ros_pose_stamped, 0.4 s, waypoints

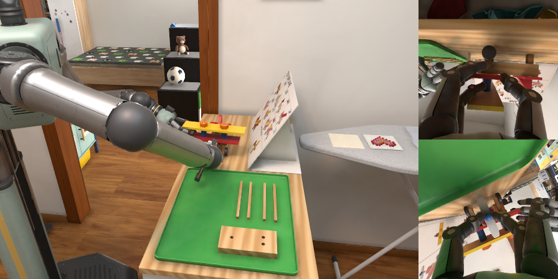R 593 -98 54, 26 85 -46, -83 44 34, 9, tips 0 -15 144, 23 84 143, 0 12 146, -23 78 145. L 555 26 79, 71 -48 -50, 56 83 -1, 48, tips 0 30 145, 23 -10 143, 0 -35 148, -23 -10 143. Base. Camera 289 -1082 659, 26 84 -47, 95 -30 -1
right_pose: {position: {x: 0.5933, y: -0.0977, z: 0.0543}, orientation: {x: -0.362, y: 0.774, z: 0.385, w: 0.348}}
right_gripper: {position: 0.0093}
right_thumb: {thumb_x: 0.0000, thumb_y: -0.0146, thumb_z: 0.1438}
right_index: {index_x: 0.0230, index_y: 0.0840, index_z: 0.1432}
right_middle: {middle_x: 0.0000, middle_y: 0.0124, middle_z: 0.1458}
right_ring: {ring_x: -0.0230, ring_y: 0.0778, ring_z: 0.1452}
left_pose: {position: {x: 0.5547, y: 0.0262, z: 0.0792}, orientation: {x: 0.252, y: 0.830, z: -0.148, w: 0.475}}
left_gripper: {position: 0.0478}
left_thumb: {thumb_x: 0.0000, thumb_y: 0.0302, thumb_z: 0.1452}
left_index: {index_x: 0.0230, index_y: -0.0099, index_z: 0.1434}
left_middle: {middle_x: 0.0000, middle_y: -0.0353, middle_z: 0.1479}
left_ring: {ring_x: -0.0230, ring_y: -0.0098, ring_z: 0.1434}
base: {forward: 0.0000, left: 0.0000, turn_left: 0.000}

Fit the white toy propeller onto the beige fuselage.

right_pose: {position: {x: 0.5936, y: -0.0976, z: 0.0545}, orientation: {x: -0.362, y: 0.774, z: 0.385, w: 0.348}}
right_gripper: {position: 0.0131}
right_thumb: {thumb_x: 0.0000, thumb_y: -0.0168, thumb_z: 0.1441}
right_index: {index_x: 0.0230, index_y: 0.0850, index_z: 0.1431}
right_middle: {middle_x: 0.0000, middle_y: 0.0147, middle_z: 0.1459}
right_ring: {ring_x: -0.0230, ring_y: 0.0788, ring_z: 0.1447}
left_pose: {position: {x: 0.5544, y: 0.0259, z: 0.0795}, orientation: {x: 0.254, y: 0.829, z: -0.149, w: 0.475}}
left_gripper: {position: 0.0342}
left_thumb: {thumb_x: 0.0000, thumb_y: 0.0283, thumb_z: 0.1447}
left_index: {index_x: 0.0230, index_y: -0.0106, index_z: 0.1435}
left_middle: {middle_x: 0.0000, middle_y: -0.0318, middle_z: 0.1474}
left_ring: {ring_x: -0.0230, ring_y: -0.0095, ring_z: 0.1434}
